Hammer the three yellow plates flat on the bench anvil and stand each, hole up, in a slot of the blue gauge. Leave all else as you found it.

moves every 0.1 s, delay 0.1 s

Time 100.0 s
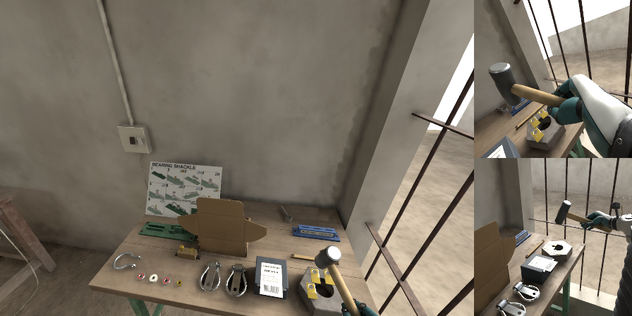C528 R574641312492550586594476523000t515544622i520556625m504543621r488548621l472550608e584612194

R498495500504500502500
R498495502503498506500
R498496504503496509500
R498496503503497507500
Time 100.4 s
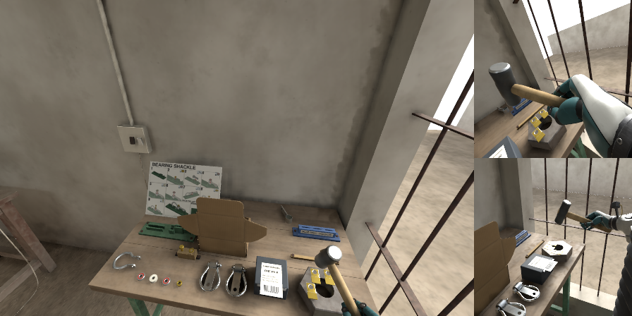C528 R574640312490549586595479523000t515544622i520556625m504543621r488548621l472550608e586611194

R498496502503499504500
hold
hold
hold
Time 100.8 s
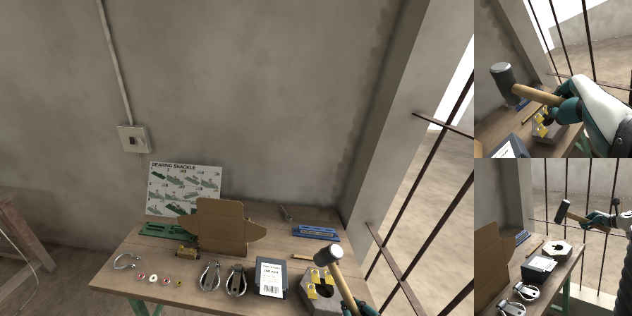C528 R573641313484549586595485526000t515544622i520556625m504543621r488548621l472550608e590609196

hold
R498497500
hold
hold
